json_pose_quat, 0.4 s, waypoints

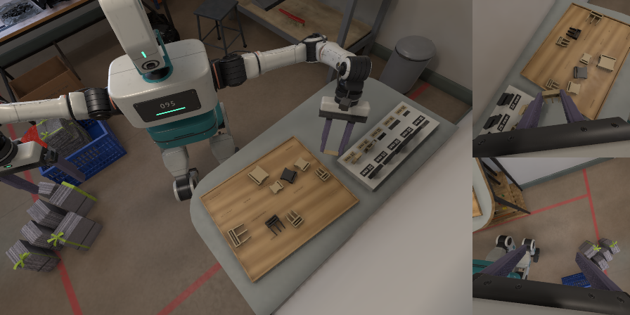R 330 -350 231, 0 0 -100, 0 -100 0, 128. L 390 481 116, 35 -19 -92, -49 -87 0, 45. Base. Camera 746 157 833, -50 2 -87, 23 97 -11
{"right": {"position": [0.330, -0.350, 0.231], "rotation": [0.001, -1.000, 0.000, 0.001], "gripper": 0.128}, "left": {"position": [0.390, 0.481, 0.116], "rotation": [0.049, 0.947, -0.247, 0.199], "gripper": 0.045}, "base": [0.000, 0.000, 0.000]}

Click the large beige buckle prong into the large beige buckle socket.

{"right": {"position": [0.330, -0.350, 0.232]}, "left": {"position": [0.381, 0.549, 0.121], "rotation": [0.012, 0.950, -0.052, 0.307], "gripper": 0.035}}
